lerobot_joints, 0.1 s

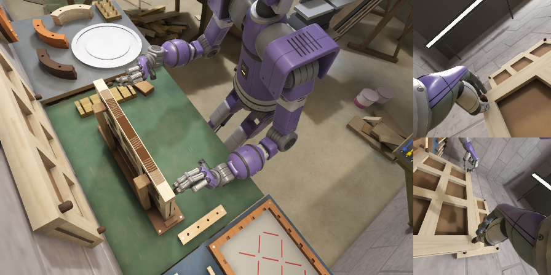R joints 13 19 -6 112 118 -29 -156, 501 -104 276, 98 18 0, -16 85 50, 0, tips 16 43 124, 24 53 125, 6 51 125, -10 41 61. L joints 2 14 11 102 20 43 -5, 455 339 275, 98 19 9, 8 1 -100, 21, tips 14 -29 124, 24 -65 125, 6 -65 125, -10 -42 59. Torso joints 496. Base. Camera 558 517 927, -33 -40 -85, -90 42 15
{"right_j1.pos": 13.1, "right_j2.pos": 18.9, "right_j3.pos": -6.3, "right_j4.pos": 111.9, "right_j5.pos": 118.3, "right_j6.pos": -29.5, "right_j7.pos": -156.0, "right_grip.pos": 0, "right_thumb_x.pos": 15.6, "right_thumb_y.pos": 42.9, "right_thumb_z.pos": 124.0, "right_index_x.pos": 23.7, "right_index_y.pos": 53.0, "right_index_z.pos": 124.8, "right_middle_x.pos": 6.3, "right_middle_y.pos": 50.7, "right_middle_z.pos": 125.0, "right_ring_x.pos": -9.8, "right_ring_y.pos": 41.3, "right_ring_z.pos": 60.8, "left_j1.pos": 1.7, "left_j2.pos": 14.0, "left_j3.pos": 10.7, "left_j4.pos": 101.6, "left_j5.pos": 20.4, "left_j6.pos": 43.4, "left_j7.pos": -5.3, "left_grip.pos": 22, "left_thumb_x.pos": 14.4, "left_thumb_y.pos": -28.8, "left_thumb_z.pos": 124.3, "left_index_x.pos": 24.0, "left_index_y.pos": -64.7, "left_index_z.pos": 124.7, "left_middle_x.pos": 6.5, "left_middle_y.pos": -65.3, "left_middle_z.pos": 124.8, "left_ring_x.pos": -9.8, "left_ring_y.pos": -42.0, "left_ring_z.pos": 58.8, "t1.pos": 495.8, "forward.pos": 0.0, "left.pos": 0.0, "turn_left.pos": 0.0}

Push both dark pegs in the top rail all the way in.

{"right_j1.pos": 13.1, "right_j2.pos": 18.9, "right_j3.pos": -6.3, "right_j4.pos": 111.9, "right_j5.pos": 118.3, "right_j6.pos": -29.5, "right_j7.pos": -156.0, "right_grip.pos": 0, "right_thumb_x.pos": 15.4, "right_thumb_y.pos": 46.7, "right_thumb_z.pos": 122.8, "right_index_x.pos": 22.8, "right_index_y.pos": 52.3, "right_index_z.pos": 124.2, "right_middle_x.pos": 6.6, "right_middle_y.pos": 47.9, "right_middle_z.pos": 123.5, "right_ring_x.pos": -9.8, "right_ring_y.pos": 41.3, "right_ring_z.pos": 60.8, "left_j1.pos": 1.6, "left_j2.pos": 14.0, "left_j3.pos": 10.7, "left_j4.pos": 101.7, "left_j5.pos": 20.4, "left_j6.pos": 43.4, "left_j7.pos": -5.3, "left_grip.pos": 25, "left_thumb_x.pos": 14.5, "left_thumb_y.pos": -27.8, "left_thumb_z.pos": 124.3, "left_index_x.pos": 24.0, "left_index_y.pos": -65.6, "left_index_z.pos": 124.8, "left_middle_x.pos": 6.5, "left_middle_y.pos": -66.0, "left_middle_z.pos": 124.8, "left_ring_x.pos": -9.8, "left_ring_y.pos": -41.0, "left_ring_z.pos": 63.7, "t1.pos": 495.8, "forward.pos": 0.0, "left.pos": 0.0, "turn_left.pos": 0.0}
